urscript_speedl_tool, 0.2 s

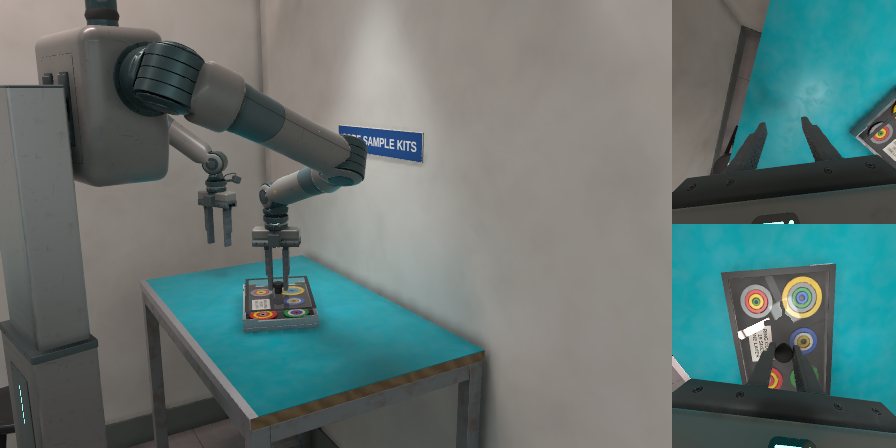R -167 537 1587, 0 100 0, 100 0 -7, 31. L -388 484 1891, 0 100 0, 84 0 -55, 64. Camera 612, 0 22 98, 100 1 0

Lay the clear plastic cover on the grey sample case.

speedl(in_tool([-0.001, -0.005, 0.012, -0.01, -0.04, -0.02]), a=5) # right
rq_move(217) # right
speedl(in_tool([-0.001, 0.001, -0.001, 0.00, 0.00, 0.00]), a=5) # left
rq_move(127) # left
